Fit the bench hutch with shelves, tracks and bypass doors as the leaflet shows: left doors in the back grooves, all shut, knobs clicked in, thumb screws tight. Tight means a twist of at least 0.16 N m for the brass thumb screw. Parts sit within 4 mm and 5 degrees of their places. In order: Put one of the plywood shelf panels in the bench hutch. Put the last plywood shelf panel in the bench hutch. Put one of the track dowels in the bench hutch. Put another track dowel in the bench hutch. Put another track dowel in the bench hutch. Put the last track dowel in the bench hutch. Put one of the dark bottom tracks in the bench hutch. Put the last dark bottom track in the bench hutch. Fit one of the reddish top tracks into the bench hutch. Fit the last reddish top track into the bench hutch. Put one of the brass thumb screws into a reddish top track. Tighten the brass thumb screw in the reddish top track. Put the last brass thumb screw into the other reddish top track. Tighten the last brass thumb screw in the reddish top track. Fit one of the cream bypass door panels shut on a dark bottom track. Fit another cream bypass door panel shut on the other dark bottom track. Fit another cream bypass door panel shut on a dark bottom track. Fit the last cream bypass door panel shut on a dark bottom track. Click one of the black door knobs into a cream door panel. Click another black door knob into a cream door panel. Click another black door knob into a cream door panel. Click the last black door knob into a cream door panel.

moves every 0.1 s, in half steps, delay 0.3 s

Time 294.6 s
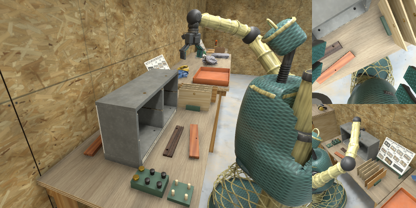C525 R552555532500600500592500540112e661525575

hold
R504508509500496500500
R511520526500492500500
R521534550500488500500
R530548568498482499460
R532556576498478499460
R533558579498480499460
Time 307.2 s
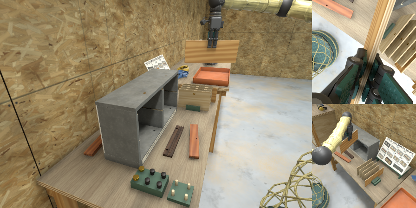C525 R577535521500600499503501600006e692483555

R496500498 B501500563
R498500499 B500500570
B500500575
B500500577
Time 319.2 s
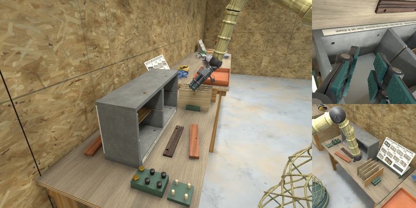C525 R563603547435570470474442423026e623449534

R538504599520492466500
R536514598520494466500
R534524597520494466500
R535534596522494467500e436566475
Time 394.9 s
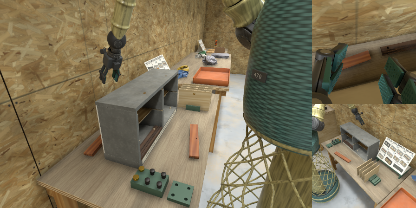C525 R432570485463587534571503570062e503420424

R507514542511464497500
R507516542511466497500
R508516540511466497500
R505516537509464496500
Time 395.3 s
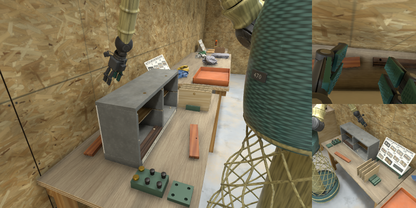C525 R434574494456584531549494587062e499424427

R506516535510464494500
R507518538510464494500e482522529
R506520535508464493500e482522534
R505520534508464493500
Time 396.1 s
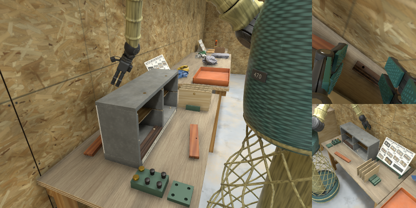C525 R436582511450585517497479598062e491433442

R505530530507464490500
R506532531508466489500
R506536531508466489500
R505540530507466488500
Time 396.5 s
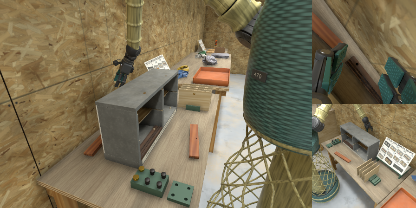C525 R437588518454588508470475592062e489439451

R505544530507466486500
R504546531507466486500
R504550531508468484500
R506554531508468484500
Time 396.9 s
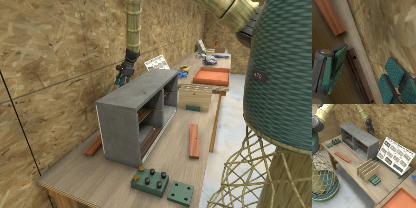C525 R438597525461592502445475579062e484449456

R505558530509468482500
R506562532509470482500
R505566534509472480500
R505568534509472478500
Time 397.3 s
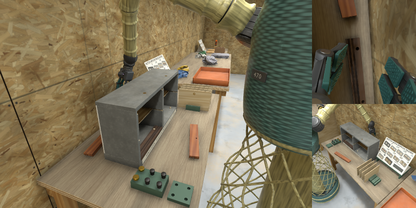C525 R439608532472596499424478561062e477463458

R503562529509476480500
R504550522508480484500
R504528514505490491500
hold
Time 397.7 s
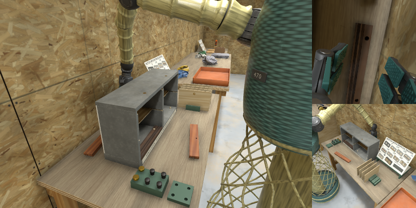C525 R440623539488599501410489542062e471483456

R501498498502500501500
hold
R501498498
hold
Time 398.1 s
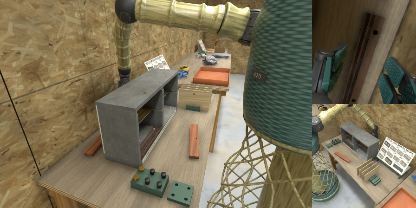C525 R440628541494600503407493536062e470488456

hold
hold
R501496498
hold
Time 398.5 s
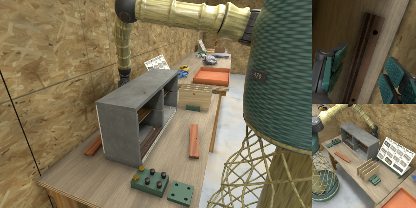C525 R440628541494600503407493536062e470488456

hold
hold
hold
hold
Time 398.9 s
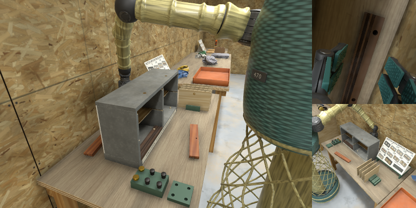C525 R440628541494600504407493536062e470488456

hold
R500518500
R497538501
R495550502500498500500
R490550502e498540517
R496552500e500538518
R497550501e499542515
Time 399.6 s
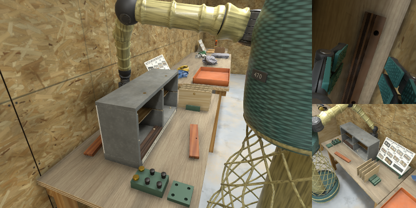C525 R440633541494600503407493536062e469494457

R498552499e499544511
R496552498e501540512
R497550501
R497542501
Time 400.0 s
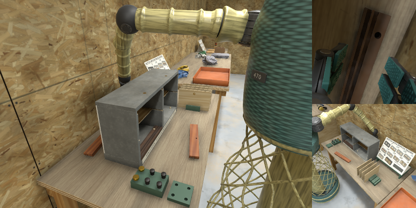C525 R438645542494600503407493535062e469503460

R498524499
hold
hold
R501498498500500500460
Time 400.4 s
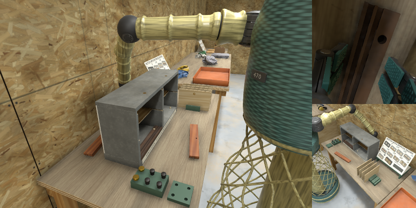C525 R437655542494600503407493535062e469511462

R501500498500500500460
R500498500500500500460
R500498500500500500490
R500498500500500500490
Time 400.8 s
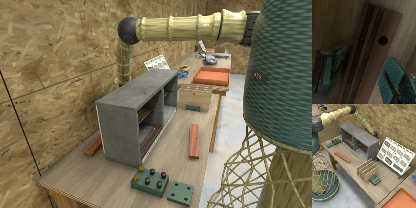C525 R438655542494600503407493535051e469511462

R501498498500500500490
hold
hold
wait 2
R500476500
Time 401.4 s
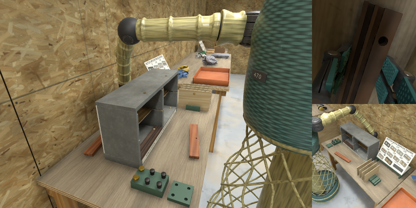C525 R438656542494600503407493535050e469511462

R500450500
R501420498
R502400496e500424482
R501390498e505412478
R501388498
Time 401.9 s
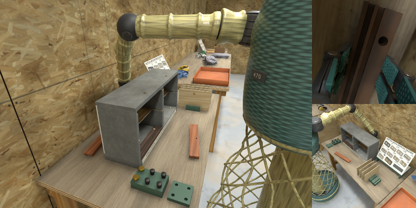C525 R437646542493600503407493535050e469503460

R500388500
R499388497
R501390498
R501388498e516428474
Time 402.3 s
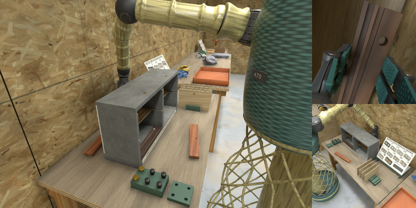C525 R438623542493600503407493535050e470485455

R500388500
R500388500
R501388498
R501388498e521440473
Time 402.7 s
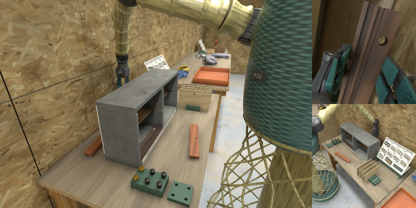C525 R438599542493600503407493535050e474470449

R502390496e522442475
R505390496e524442472
R510390489e526442468
R515394485e528444465
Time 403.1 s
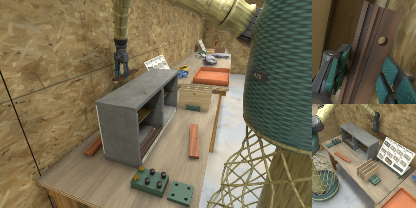C525 R438575542493600503407493535050e478456443

R515410485e526454468
R513432489
R507464495
R501490498
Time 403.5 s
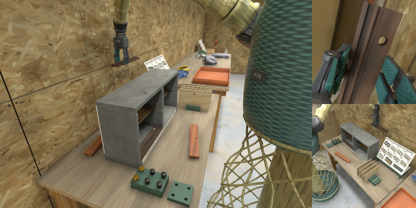C525 R441553539493600503407492535050e484444436

R498500499
hold
hold
hold
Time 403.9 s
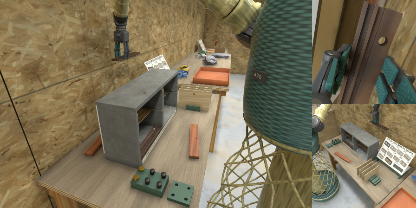C525 R441549539494600503407493535050e485442435

R502498496
hold
hold
hold
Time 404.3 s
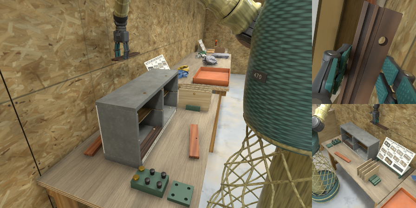C525 R441549538494600503407493535050e485442435

hold
B494500496
B483500490
B472500483
B461501476
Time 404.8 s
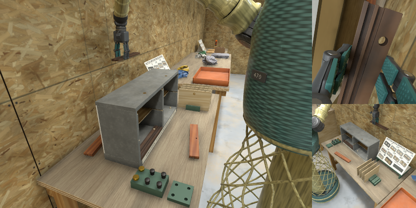C525 R442549539494600503407493535050e486442435

R511492501 B451501469
B443502466
B438502462
R505496498 B435502461
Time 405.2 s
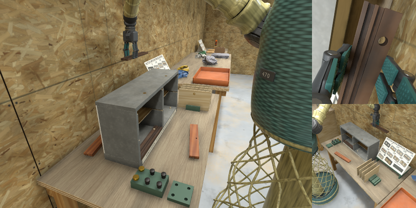C525 R465549551494600504409493541050e506442446

B434503461
B435503461
B439502465
B445502470
